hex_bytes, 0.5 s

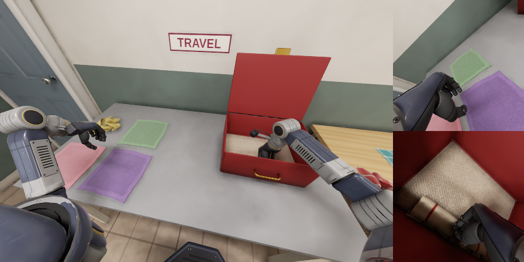R 316 561 352, -11 84 -53, 17 55 82, 0, tips 14 42 124, 22 48 125, 4 47 124, -12 47 122, -27 49 109. L -427 424 383, 0 100 0, -19 0 -98, 32, tips 15 -23 124, 20 -70 126, 4 -70 126, -12 -71 121, -27 -72 110. Base. Head 12 43. Camera 1407, 0 68 73, 100 0 0

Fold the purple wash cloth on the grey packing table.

81D6CE48F6CF7D37B4FF57FD7BA822801841816804823805800834800801834800800800800800800800AB1800800800800800800800800800800800800800800800800800800800800
